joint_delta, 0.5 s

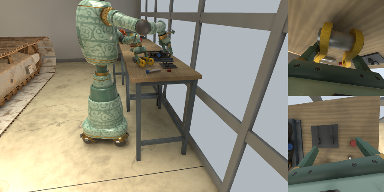R joints 69 69 -71 117 -144 85 29, 491 -335 998, 42 1 -91, -6 -100 -4, 110. L joints 49 -5 -79 94 63 -90 -140, 330 -197 900, 13 -47 -87, 96 27 0, 91. Torso joints 372. Base. Camera -269 -1551 1281, 37 82 -44, 91 -41 2

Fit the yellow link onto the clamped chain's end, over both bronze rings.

R498499499500498498502501 L576518555683662207865490 T502 B500500500
